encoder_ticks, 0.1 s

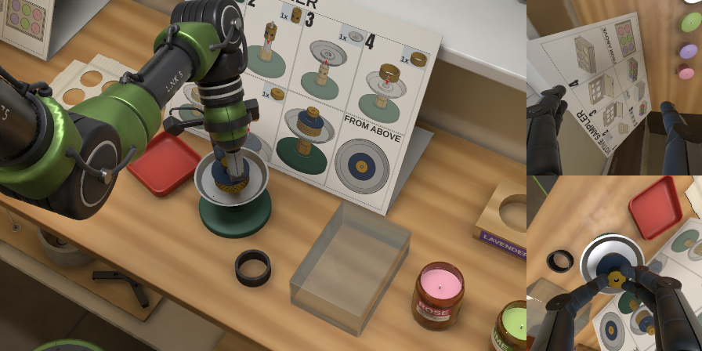R joints -27 15 63 -21 -104 -39, 472 -52 129, 5 10 -99, 41 91 11, 14, tips 0 -15 143, 12 16 145, -12 16 145. L joints 41 1 105 -28 -108 -46, 383 547 280, 35 29 -89, -94 11 -33, 126, tips 0 75 145, 12 -74 147, -12 -74 147. Torso joints 819. Base. Camera 39 -726 1154, 35 48 -80, 77 -64 -4
1738,2216,2765,1808,865,1607,14,0,-15,143,12,16,145,-12,16,145,2516,2061,3238,1735,822,1523,126,0,75,145,12,-74,147,-12,-74,147,819,0,0,2048

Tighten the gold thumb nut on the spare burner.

1767,2248,2707,1972,813,1912,0,0,19,121,12,-12,132,-12,-13,131,2515,2063,3236,1735,822,1524,126,0,75,145,12,-74,147,-12,-74,147,819,0,0,2048
